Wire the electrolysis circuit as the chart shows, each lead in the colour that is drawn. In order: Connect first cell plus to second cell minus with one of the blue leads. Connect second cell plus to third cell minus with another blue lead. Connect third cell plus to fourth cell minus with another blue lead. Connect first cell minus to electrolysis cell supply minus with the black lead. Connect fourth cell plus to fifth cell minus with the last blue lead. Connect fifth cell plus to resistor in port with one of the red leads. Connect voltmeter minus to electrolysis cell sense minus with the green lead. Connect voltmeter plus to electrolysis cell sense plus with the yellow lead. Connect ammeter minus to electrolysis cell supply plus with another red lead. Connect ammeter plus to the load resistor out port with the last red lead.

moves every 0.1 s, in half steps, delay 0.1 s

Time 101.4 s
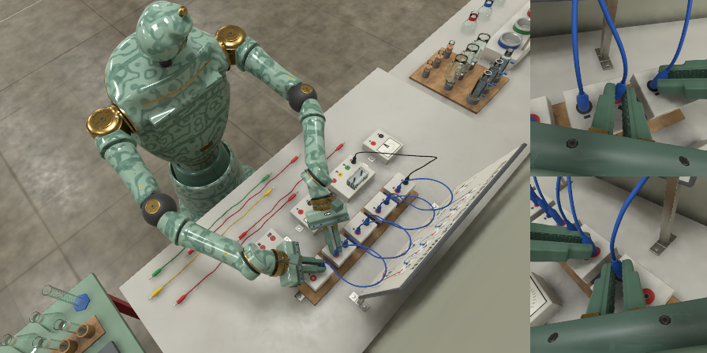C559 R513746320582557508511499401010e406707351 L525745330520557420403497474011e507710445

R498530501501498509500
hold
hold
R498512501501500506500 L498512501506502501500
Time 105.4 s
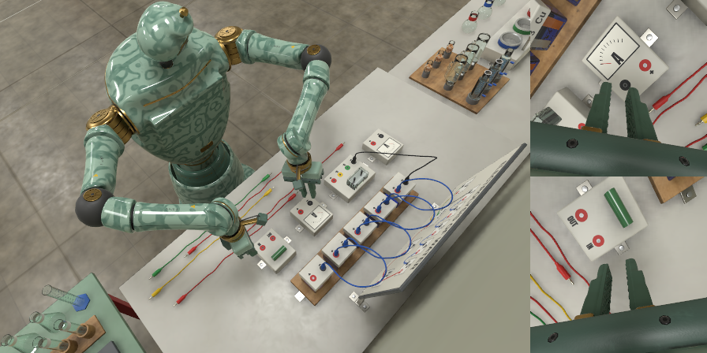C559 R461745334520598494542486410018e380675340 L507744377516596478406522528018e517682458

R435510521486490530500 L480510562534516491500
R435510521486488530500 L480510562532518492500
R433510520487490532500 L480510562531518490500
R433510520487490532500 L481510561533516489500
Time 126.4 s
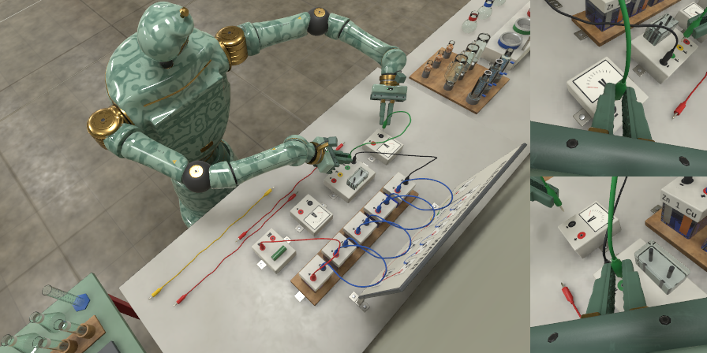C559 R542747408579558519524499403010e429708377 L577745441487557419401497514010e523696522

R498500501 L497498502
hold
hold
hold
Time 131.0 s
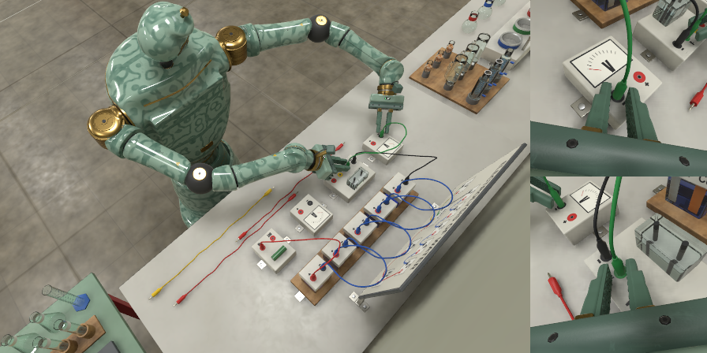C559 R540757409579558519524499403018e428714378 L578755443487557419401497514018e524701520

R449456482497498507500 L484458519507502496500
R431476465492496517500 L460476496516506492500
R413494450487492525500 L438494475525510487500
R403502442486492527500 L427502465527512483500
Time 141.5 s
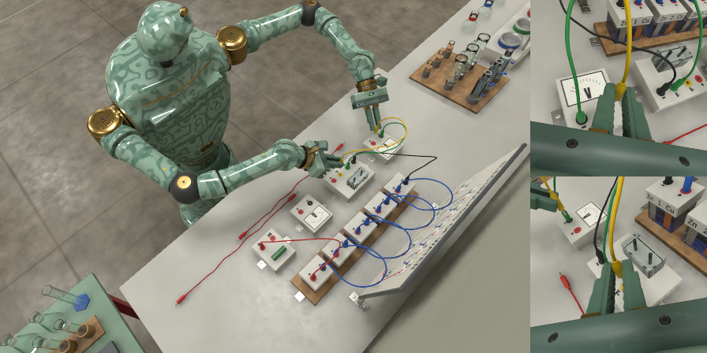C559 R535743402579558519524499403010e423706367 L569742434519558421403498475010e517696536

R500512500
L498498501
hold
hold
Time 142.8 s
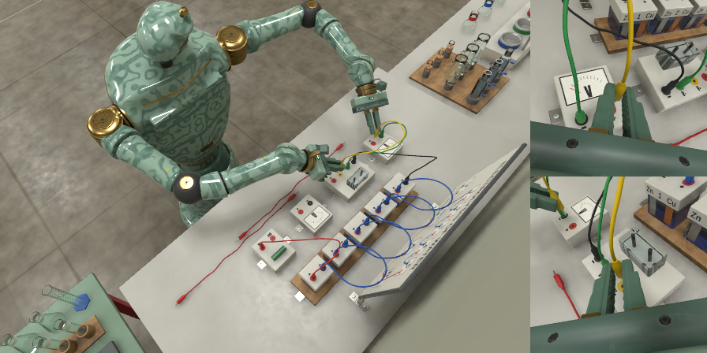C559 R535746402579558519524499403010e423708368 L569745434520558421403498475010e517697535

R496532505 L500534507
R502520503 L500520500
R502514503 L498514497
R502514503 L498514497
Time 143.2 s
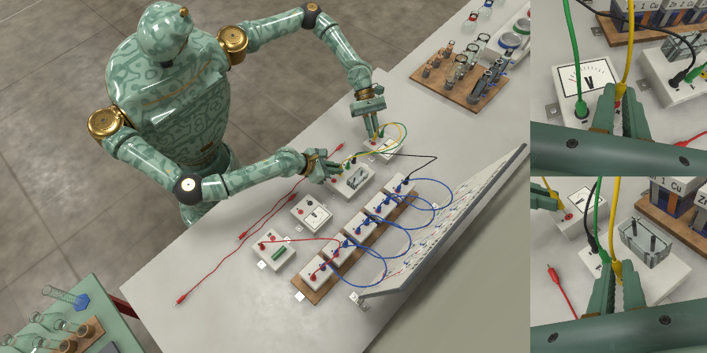C559 R534753403579558519524499403010e423712369 L569751435521555419403498475010e517699535

R501516502 L498516497
R499516498 L497518499498500501500
R499512498502500499500 L498514501
hold
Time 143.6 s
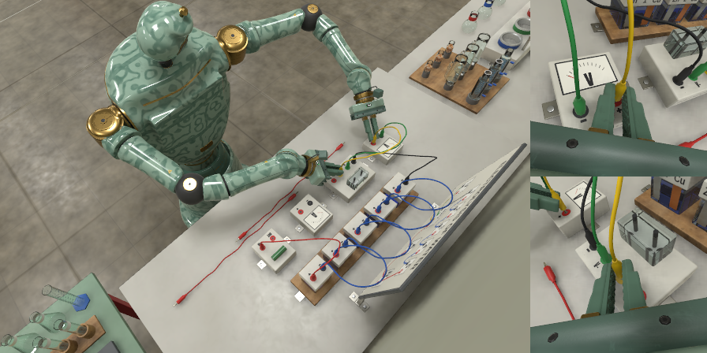C559 R535756403580558519524499403010e423714371 L569755434521554418403499474010e518700534

hold
hold
hold
R499514498499502503500 L497516499504500502500
R499526498 L498526501
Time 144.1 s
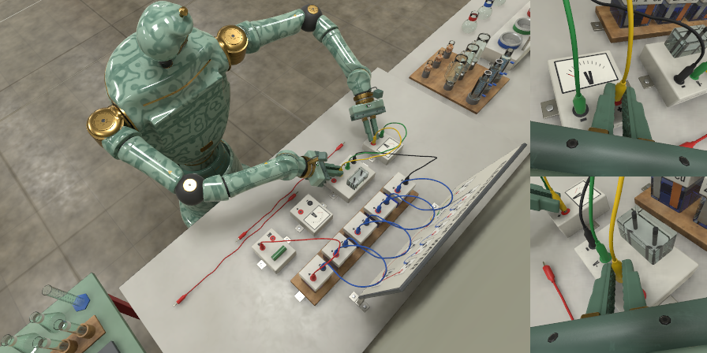C559 R535756403580557520524499403010e423715371 L569755434521554418403498474010e518701534

R499532498501500506500 L498532501507502503500
R499530498501500509500 L498532501508502505500
R499530498 L498530501
hold
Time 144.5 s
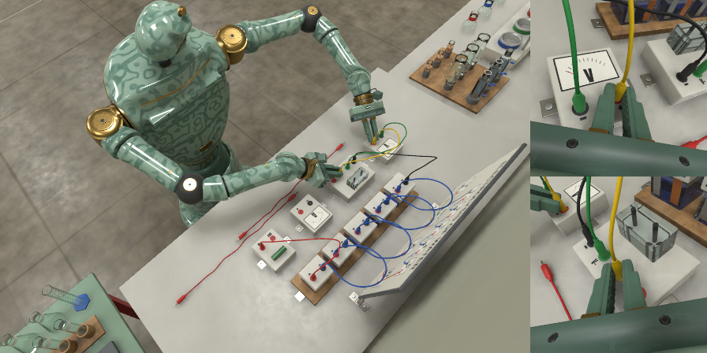C559 R535758403580556520524500403010e423716372 L569757434521554419403499474010e518702533

hold
L498536501510502505500
L498542501
hold
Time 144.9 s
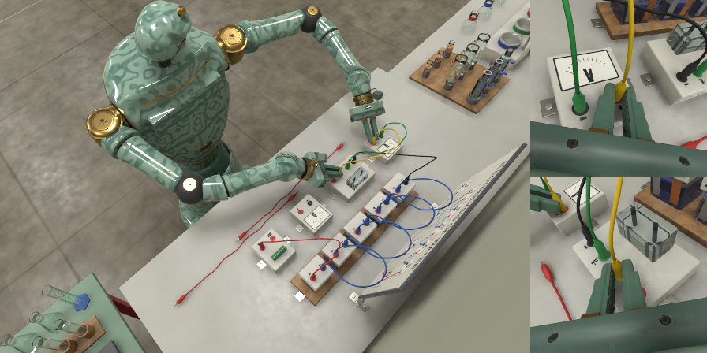C559 R535758403580556519524499403010e423716372 L569757434521554419403499474010e518702533

hold
hold
R500514500500500507500 L498518501505500504500
R500500500498500504500 L498500501501500502500
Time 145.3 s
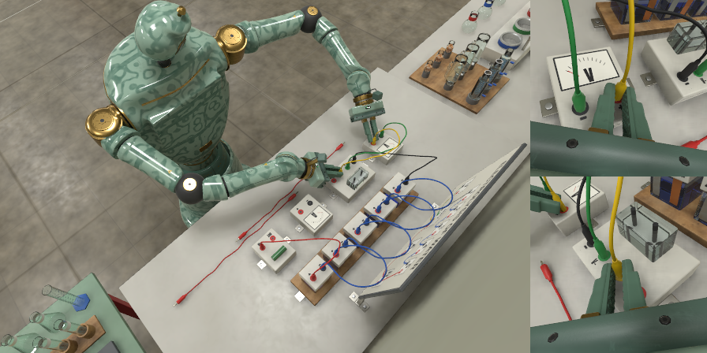C559 R535758403580556519524499403010e423716372 L569757434521554419403499474010e518702533

R500496500 L498494501501502502500
hold
hold
hold
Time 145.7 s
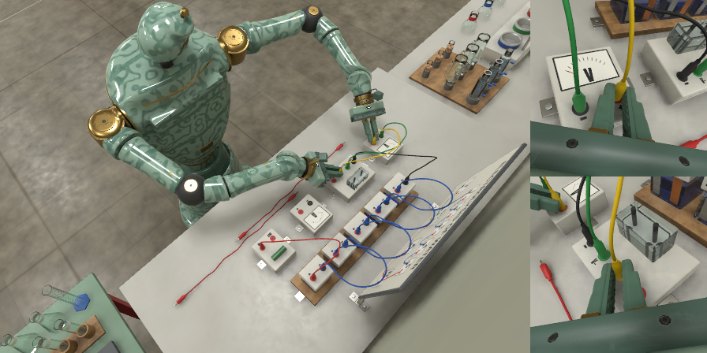C559 R535758403579558519524499403010e423716371 L570757434520555419403498475010e518701534

R499498498 L498496501
R499500498501500497510 L498498501497500499510
R499500498501500497508 L498498501497500499508
hold
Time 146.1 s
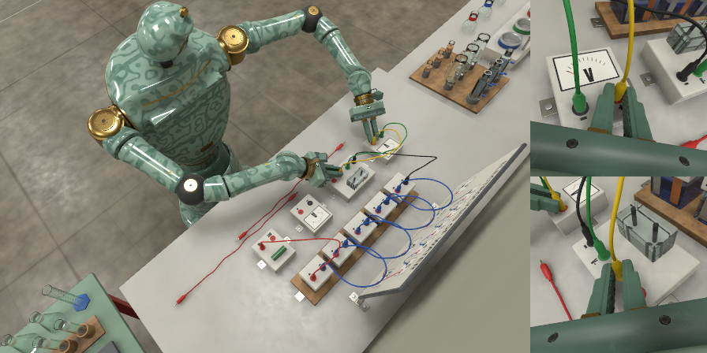C559 R535758403580557519524499403020e423716371 L570757434520554418403498475021e518701533

hold
R496496500 L497498502
R485476498e492482479 L493478516
R471456495498500501500 L492458529503500501500
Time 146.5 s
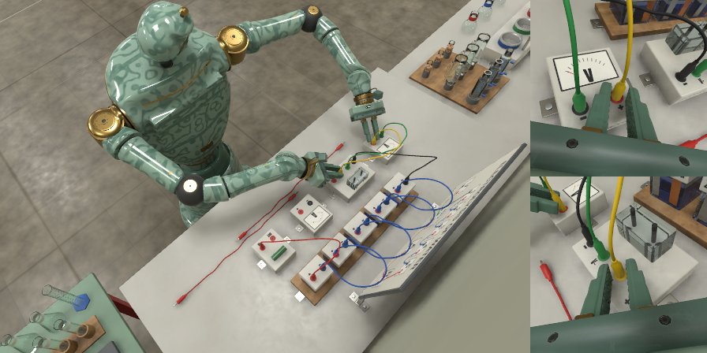C559 R534757403580557519524499403018e422716371 L569756435520554418403498475018e518701534

R460452492496498505500 L486454530508504497500
R457460487495496510500 L479464523516508495500
R452478480491494520500 L479480511524512492500
R448494476485492528500 L479492504530514491500
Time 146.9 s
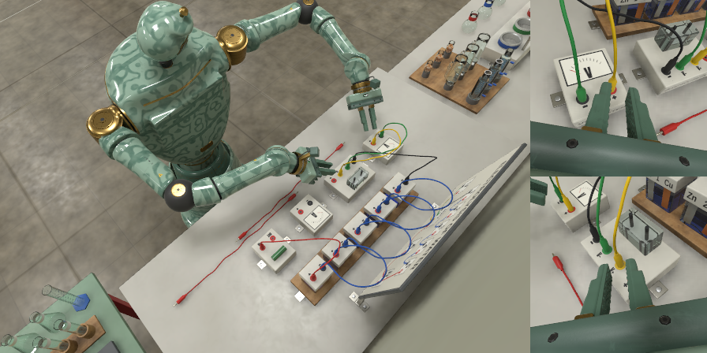C559 R526748400576562518525497403018e418708362 L566747440518560422402503479018e515697540

R448504473484492531500 L477500498531516490500
R452506476484492531500 L479502497531516490500
R452506476486490530500 L479504497533516489500
R452506476486490530500 L479506497533516489500
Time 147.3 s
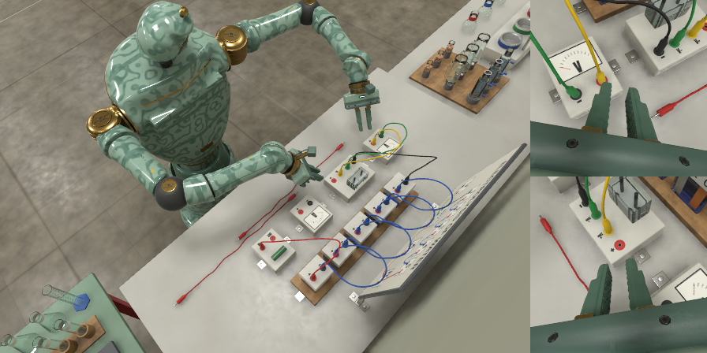C559 R515748394560579514532492406018e416697358 L561747440515576436401513492018e516696537

R454508475485492528500 L478504495531516490500e517492471
R454506475485492528500 L478504495532516492500
R452506476485492528500 L479504497534518491500
R454506475485492528500 L476506496533518489500
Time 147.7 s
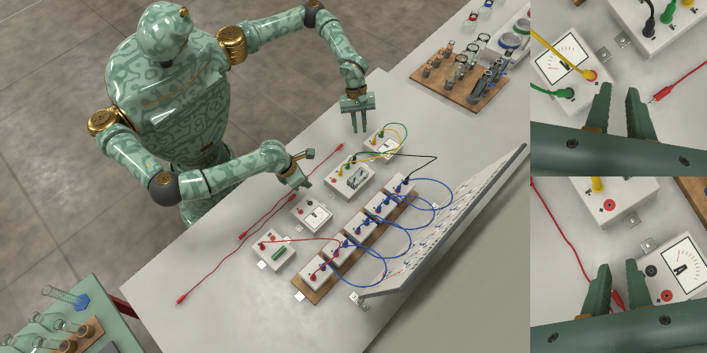C559 R505749389542591508540490409018e416690358 L556749438513588455402519509018e520695531

R451506474484492531500 L476506496531516490500
R451506474486492530500 L479504497531516490500
R453504473485492528500 L479504497531516490500
R452504471485492528500 L478504495532516492500
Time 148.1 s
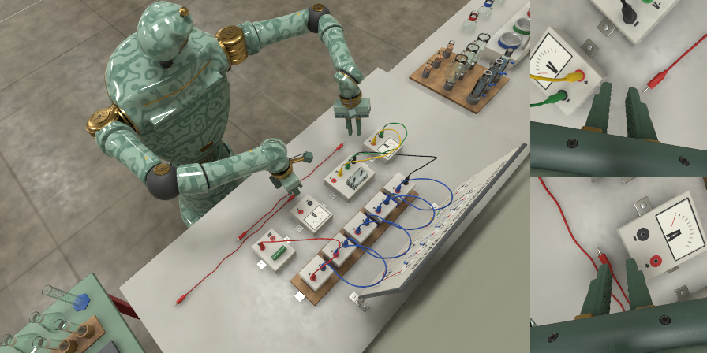C559 R495751383521598499548489413018e416683359 L551750437516595475406523526018e523694522

R450504472485492528500 L478502495534516491500
R450504472485492528500 L479502497533516489500
R450504472485492528500 L479502497531516490500
R449502471485494528500 L478502495531516490500
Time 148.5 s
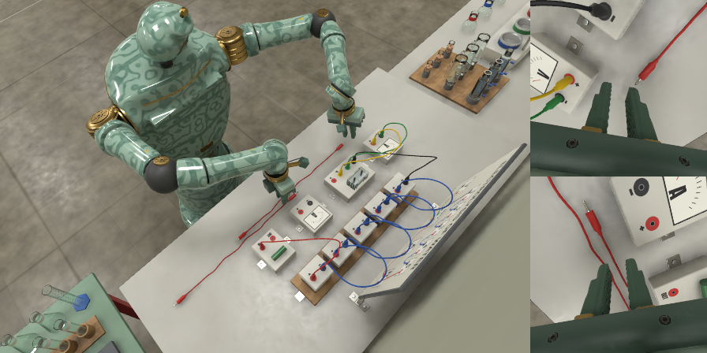C559 R484752376501599489555490417018e417678361 L546751436521598497412520543018e526691511

R449500471485494528500 L478500495531516490500
R448500469485492528500 L478500495532516492500
R448502469485492528500 L477500493534516491500
R445504468485492528500 L477502493533516489500
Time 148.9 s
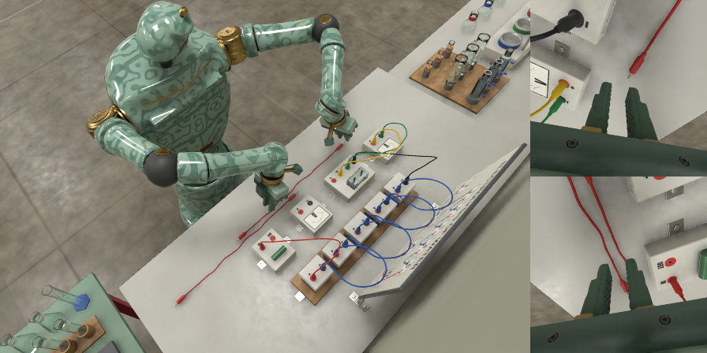C559 R473752369481595477562493421018e418674364 L542752435528594517420514558018e528687498

R444510466485492528500 L474508492531516490500
R444516466484492527500 L473514491530516491500
R444528466486492523500 L475526490528514492500
R449534471488494519500 L478532490522512494500
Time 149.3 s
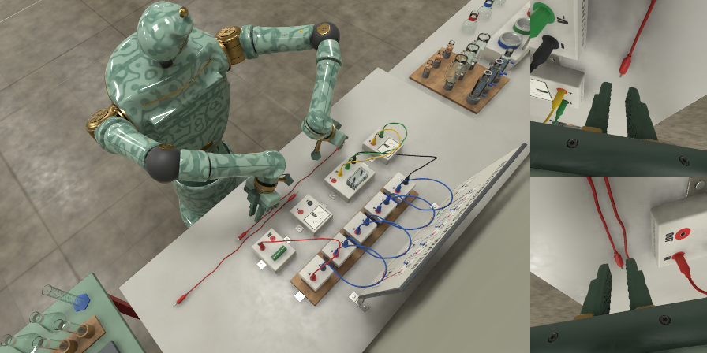C559 R461755362464587465567498426018e419672365 L536754432538586534428504570018e526683483

R470524481494498513500 L485522495511506495500
L493508500503502498500
R499498503
hold
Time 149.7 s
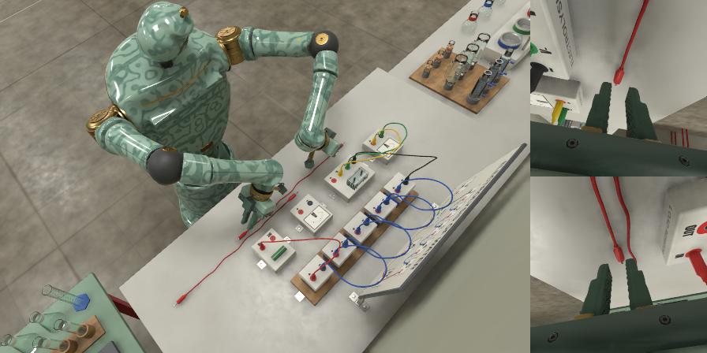C559 R456759359458582461569500427018e420674365 L534759432542582539431500573018e525684475

hold
hold
R489516490499498498500 L511516510
R480530482 L522532520501500502500
R480532482498498501500 L523536521
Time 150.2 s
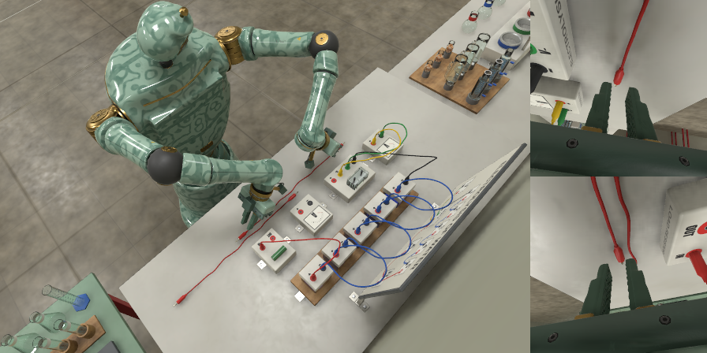C559 R455760358459582461569500427018e419674364 L534760432542582539431500573018e525685476

R484526486 L519528516
R486524490 L513524513
R489520490 L509520511
R492512495 L504512507
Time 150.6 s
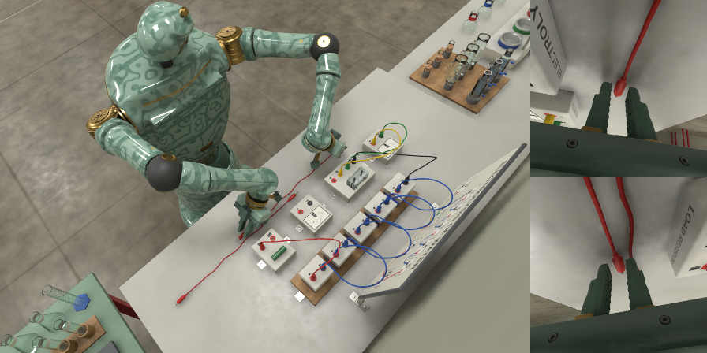C559 R451767355459582460570500428018e418678362 L539767436541582540431499573018e526689478

hold
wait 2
L501502502
R498502501501500502482 L502502503500500500482
hold
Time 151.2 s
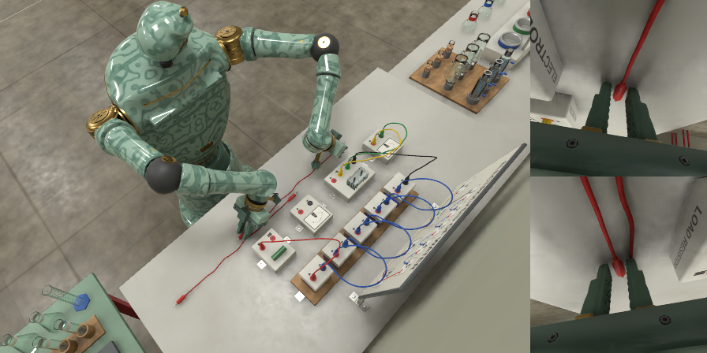C559 R451768354459582459570499428019e418678361 L539768437542582540431500573018e526690479

hold
hold
R498496501502502499500 L499498503499498503500
R500472504506504494500 L499472503494492506500
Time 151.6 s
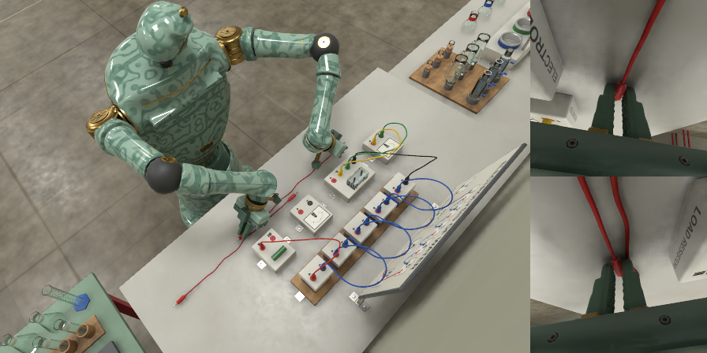C559 R451768354459582460570499428010e418679361 L540768437542582539431500573010e526690479

R503442508511508488500 L498442501487488510500
R502422511514510484500 L494422499484484512500
R502418511514510484500 L493420500485482514500
R505420509516510483500 L494422499483482515500
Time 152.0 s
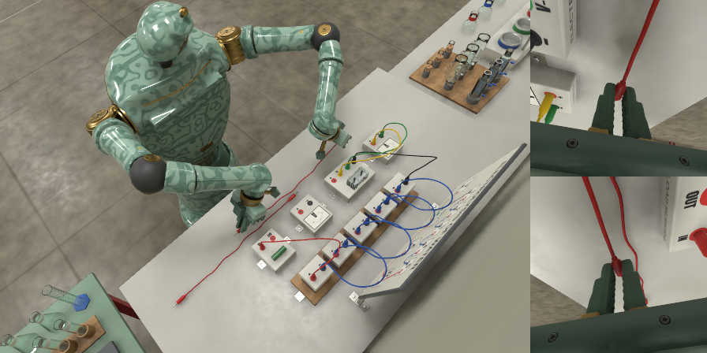C559 R451755356465588469565499424010e411671358 L539756437531588535424501565010e527685485

R507424512514510482500 L494424499481482514500
R509432515515512479500 L493432500480480513500
R511440517515514479500 L491442501477478512500
R511448517515512479500 L490448499477478512500
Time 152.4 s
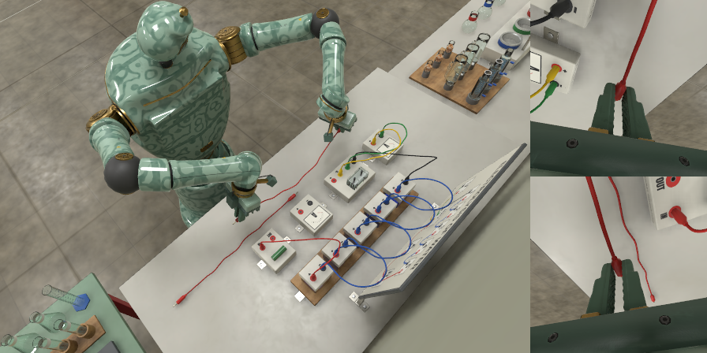C559 R453740358477596482558499419010e401662354 L538740436517595524416501554010e527679494

R511450517514512477500 L489452497477478512500
R509452518514512477500 L489454497476478510500
R510454520514512477500 L489454497476480510500
R512452519514512477500 L492452498476480510500
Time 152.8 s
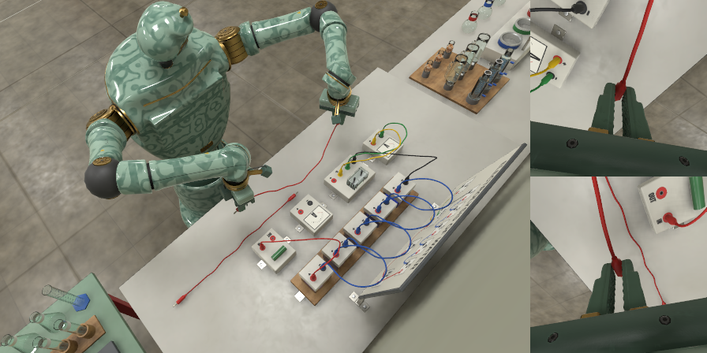C559 R456729362492599493550498414010e392660350 L536729436506599508408503539010e526678502

R512452516514512477500 L492454498477478512500
R511454517512512478500 L492456498479480511500
R509460515512510481500 L492460498479482508500
R505476509507506489500 L494476499487490506500
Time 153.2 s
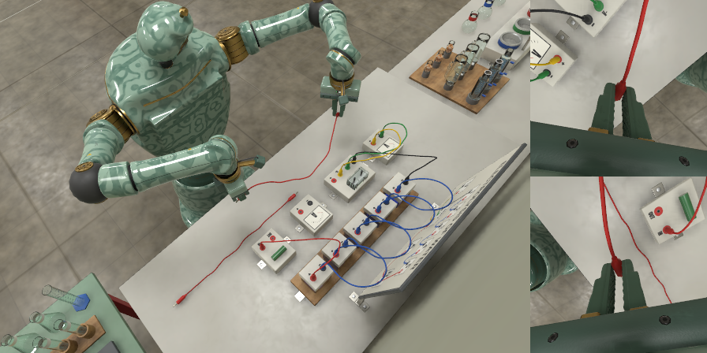C559 R459719366509600503542499409010e384659347 L535719435498600492403500524010e526679509

R500492504
L500500500
hold
hold
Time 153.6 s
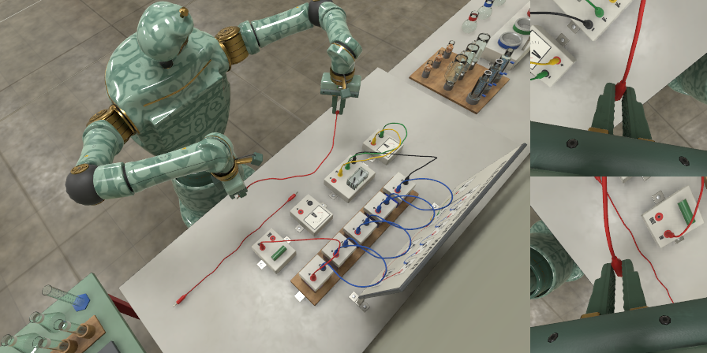C559 R459718366512599505540500408010e382659346 L534718435497599488402499521010e525679512

hold
hold
hold
B498497500
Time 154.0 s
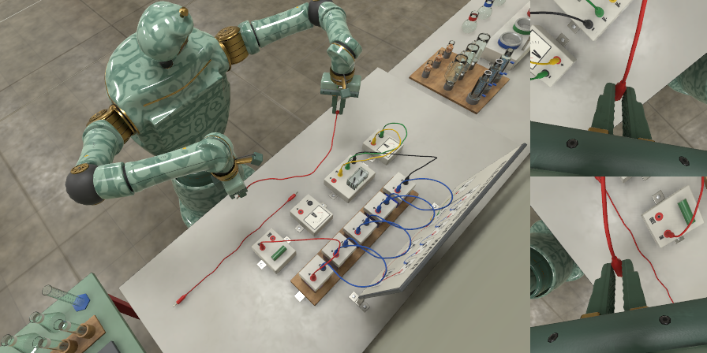C559 R459718366512599505540500408010e382659346 L534718435497599488402499521010e525679512

B492489500
B483478501
B477469502
B473463502
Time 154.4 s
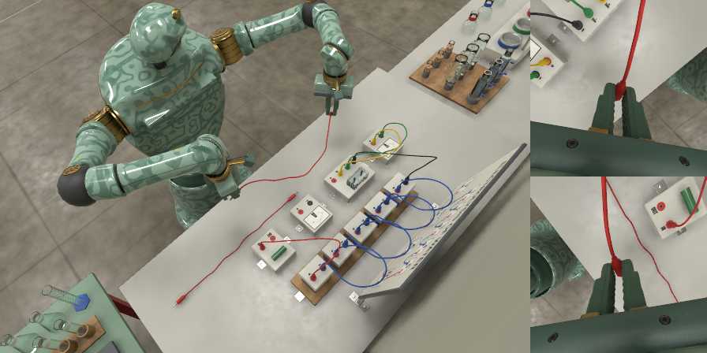C559 R452718366511599505540500409010e377659345 L527718435496599488402499521010e519679511

B472462502
B473465502
B478471502
B485479502
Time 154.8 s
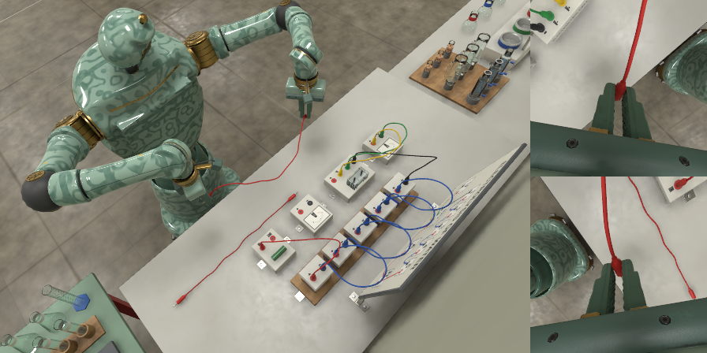C559 R432718364512599505541500409010e358659343 L507717433497599488402500520010e499679510

B493490501
hold
hold
hold
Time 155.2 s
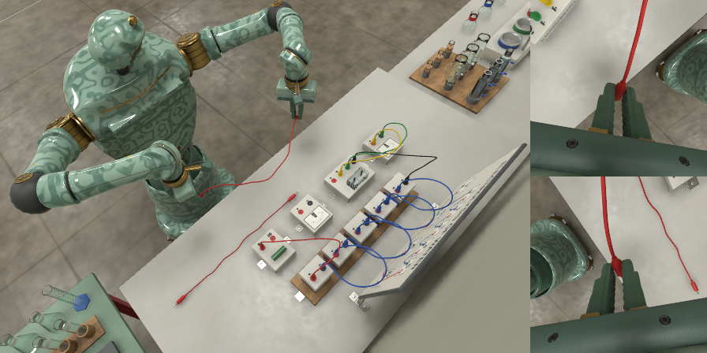C559 R428718363512599505541500409010e351659342 L503718433497599488402499520010e492679509

hold
hold
hold
R515498505504504491500 L505498497491492501500
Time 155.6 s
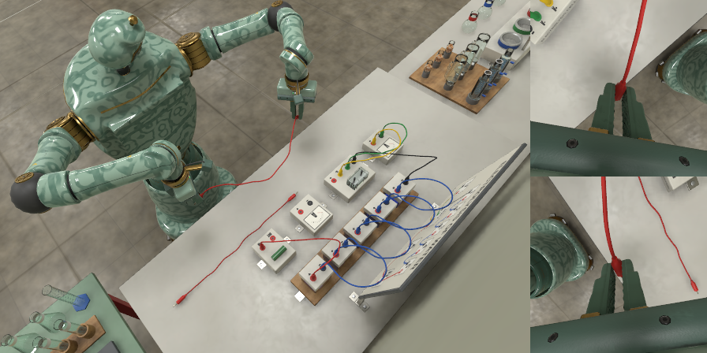C559 R428718363512599505541500409010e351659342 L502718433497599488402499520010e493679509

R528498511508510483500 L509498492482484502500
R535498511509512480500 L513500487475480501500
R539498514506510480500 L516500483472478501500
R550498516507512477500 L516500481473478498500
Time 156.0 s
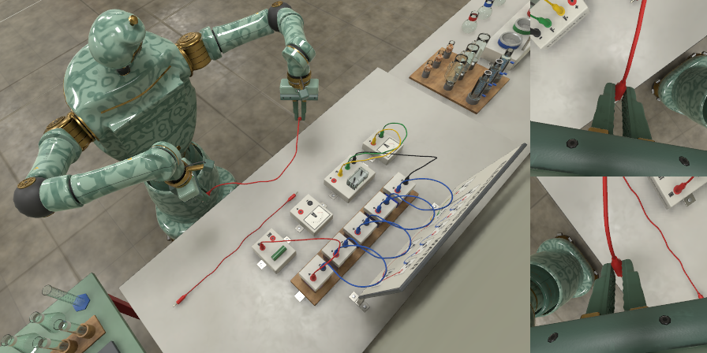C559 R434718365523597508535500406010e351662341 L505718431498597474400500508010e492682513

R559498520508514474500 L517498478473480498500
R569498521507514470500 L519498477473480498500
R573498523507514470500 L519500477472478496500
R573500523507514470500 L520502476472478496500
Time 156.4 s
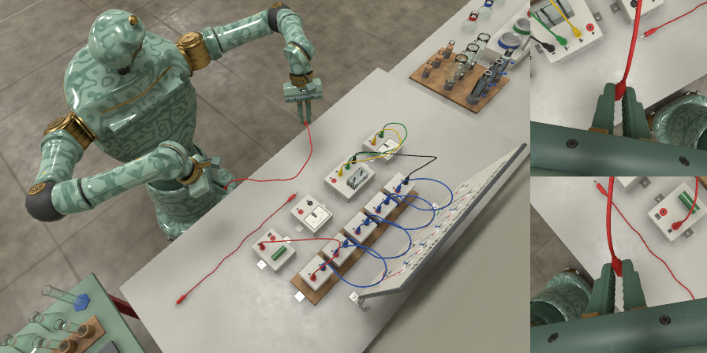C559 R448718369542590510525499403010e355667340 L509718426505590456400502492010e491687518

R572502521505514471500 L522502475472478496500
R578504520505514471500 L523506469474478495500
R583510517505514471500 L527512467472478494500
R589522515504514472500 L531520462472480494500
